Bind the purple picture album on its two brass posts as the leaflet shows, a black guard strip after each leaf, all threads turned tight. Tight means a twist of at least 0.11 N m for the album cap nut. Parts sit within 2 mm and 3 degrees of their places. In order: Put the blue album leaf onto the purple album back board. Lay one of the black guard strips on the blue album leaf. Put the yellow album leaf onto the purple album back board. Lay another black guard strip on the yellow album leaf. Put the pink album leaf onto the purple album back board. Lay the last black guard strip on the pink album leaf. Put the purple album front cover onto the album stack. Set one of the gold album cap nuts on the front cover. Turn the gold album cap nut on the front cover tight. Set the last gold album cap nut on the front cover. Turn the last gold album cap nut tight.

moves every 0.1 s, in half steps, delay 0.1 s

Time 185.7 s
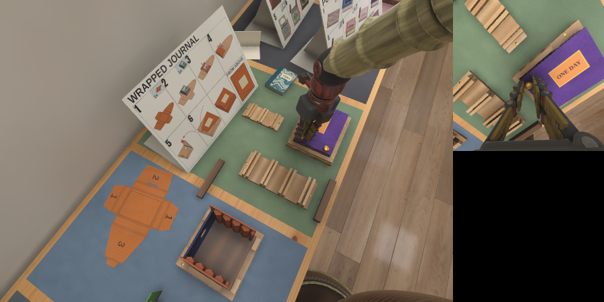C563 R555671352500600499593500537022e567519289

hold
hold
hold
R501498497501450502500
R501498497501400502500
R501496497500374500500
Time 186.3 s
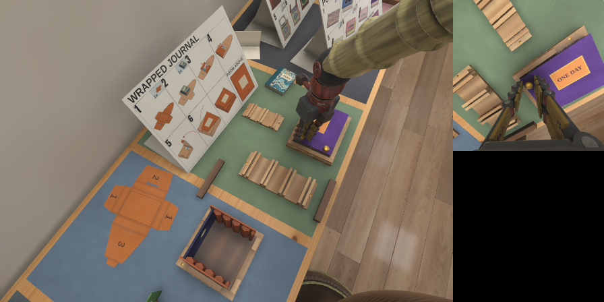C563 R555672352500600500583501556026e567519289

R501494497502372499500
R501496497501372502500
R501496497501372502500
R502496499500372500500
R501496497500370500500
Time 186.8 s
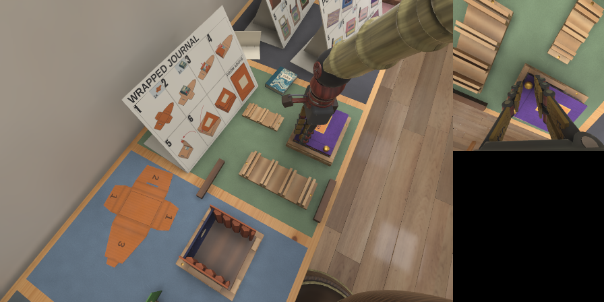C563 R555671352500600500487500599026e567519289

R501496497500370500500
R501496497501372502500
R501496497501372502500
R501496497500372500500
R501496497500372500500
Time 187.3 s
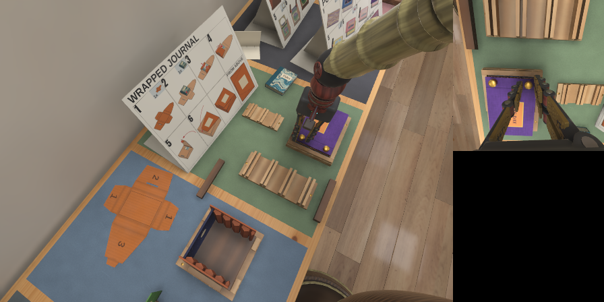C563 R555671351499600500405500531026e568519289

R499496498500372500500
R501498497500372500500
R501496497501370502500
R501496497501370502500
R501496497501372502500
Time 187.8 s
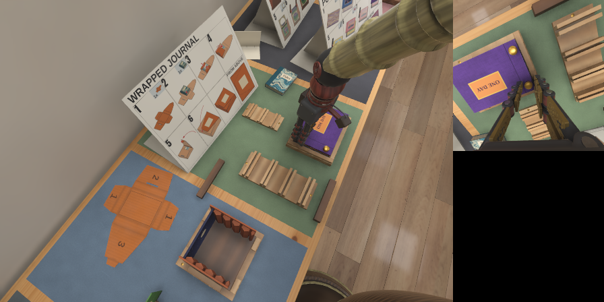C563 R555672352499600499431499428026e567519289

R501496497502372499500
R501496497502372499500
R499496498500370500500
R499496498500372500500
R501496497501372502500
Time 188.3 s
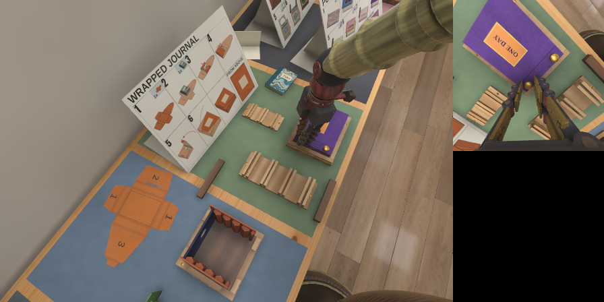C563 R555672352500600499535499406026e567519289

R500496496501372502500
R501496497500372500500
R501496497500378500486
R501496497500416500500
R501496497501460502500
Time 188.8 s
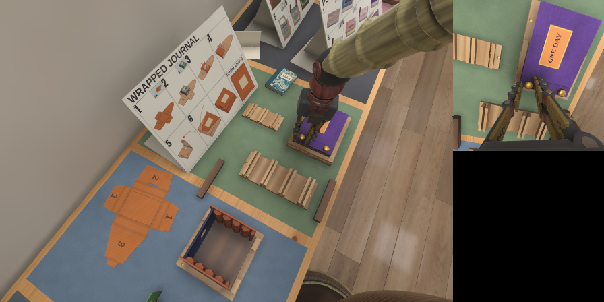C563 R555672352500600499599500486026e567519289

R501496497501488502500
R501496497
hold
hold
hold
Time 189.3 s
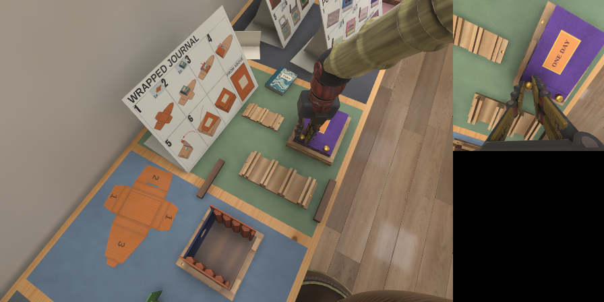C563 R555672351499600500600501496016e568519289

hold
R499496498500550500500
R501496497499600498500
R501496497499626498500
R501496497502628499500
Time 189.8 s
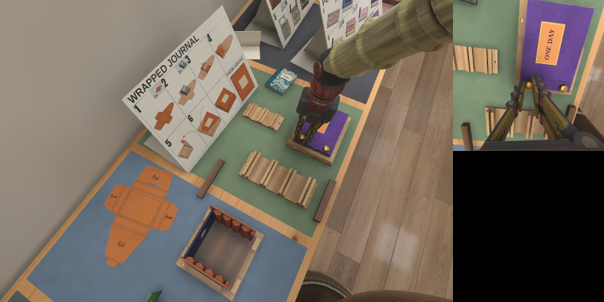C563 R555672352500600499589500454015e567519289

R501496497502628499500
R501496497500628500500
R501496497498628501500
R501496497500630500500
R501496497499630498500
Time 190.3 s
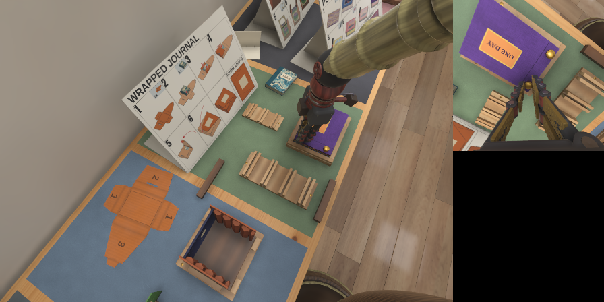C563 R555672352500600500498500400015e568519289

R500496496500628500500
R500496496500628500500
R501496497500630500500
R501496497500630500500
R499496498500628500500
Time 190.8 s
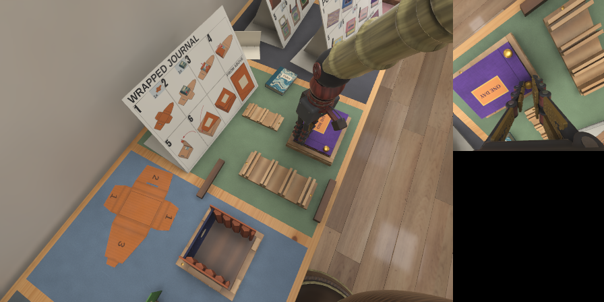C563 R555672351500600500409500459015e567519289

R499496498500628500500
R499496498500630500500
R501496497500630500500
R501496497500628500500
R501496497500628500500
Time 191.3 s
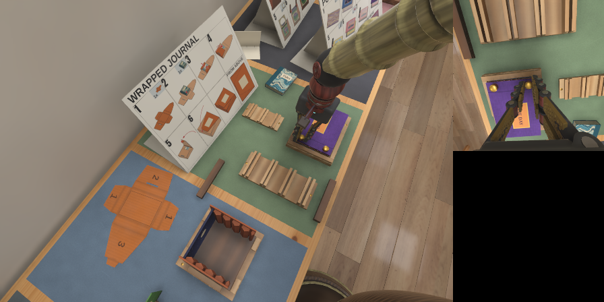C563 R555672352500600500423500564015e567519289

R501496497500628500500
R501496497500630500500
R501498497499630498500
R501498497499628498500
R501498497499628498500
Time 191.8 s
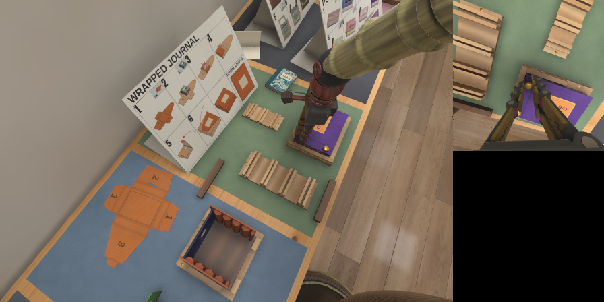C563 R555672351500600499524501597015e567519289

R501498497502628499500
R501498497502622499511
R501498497500584500500
R501496497500542500500
hold
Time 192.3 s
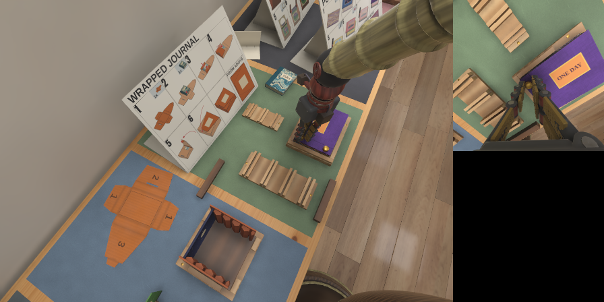C563 R555672352499600500592501539015e567519289

hold
R501496497
hold
hold
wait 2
R501496497500454500500
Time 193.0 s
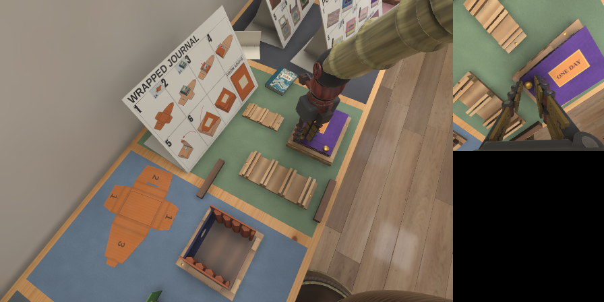C563 R555672352500600500593500537026e567519289

R501496497500406500500
R501496497500378500500
R501496497500376500500
R501496497500376500500
R501496497501378502500
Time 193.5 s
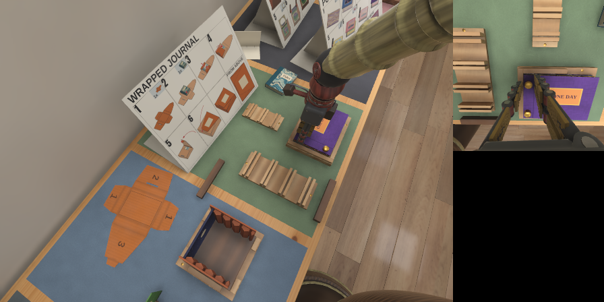C563 R555672352500600500534500594026e567519289

R501496497501378502500
R501496497500378500500
R501496497500376500500
R499496498500376500500
R501496497500378500500
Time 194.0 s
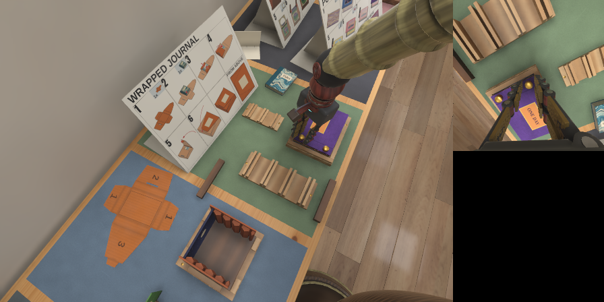C563 R555672351500600500434500575026e567519289

R501496497500378500500
R501496497501378502500
R501496497501378502500
R501496497500376500500
R501496497500376500500
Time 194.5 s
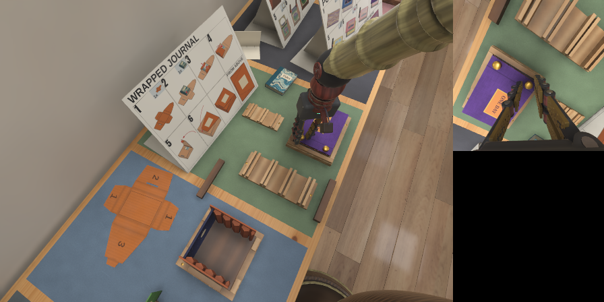C563 R555672351500600500402500479026e567519289

R499496498500376500500
R501496497500378500500
R501496497500378500500
R501496497501384502481
R501496497501420502500
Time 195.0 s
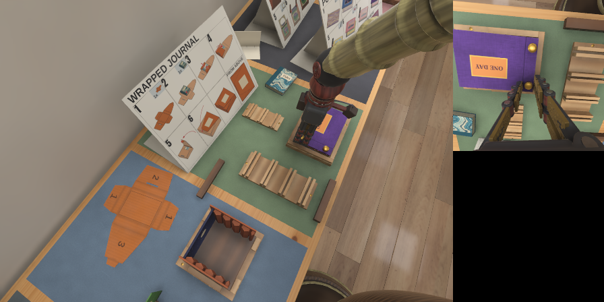C563 R555672352500600499472499404026e567519289

R501496497500460500500
hold
hold
hold
hold
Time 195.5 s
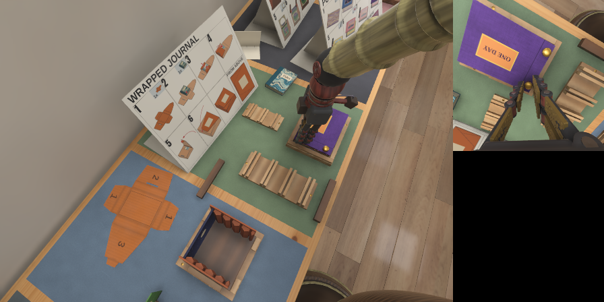C563 R555672352500600499498499400016e567519289

hold
hold
hold
R501496497502548499500
R501496497502596499500
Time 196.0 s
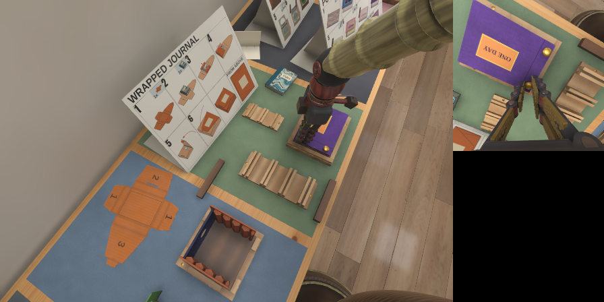C563 R555672352500600499497499400015e567519289

R501496497500622500500
R501496497500622500500
R501496497500624500500
R499496498500624500500
R499496498500624500500
